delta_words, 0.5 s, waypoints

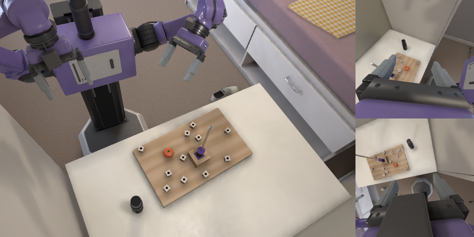R -235 569 408, 25 92 -30, -90 10 -43, 94. L 45 638 538, -46 60 -66, -74 16 66, 94. Base. Camera 1042, 7 87 49, 100 -8 0

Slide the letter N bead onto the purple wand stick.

R near 1 L right 15 down 56 near 45 tipaway 15 ccw 31 tipleft 2
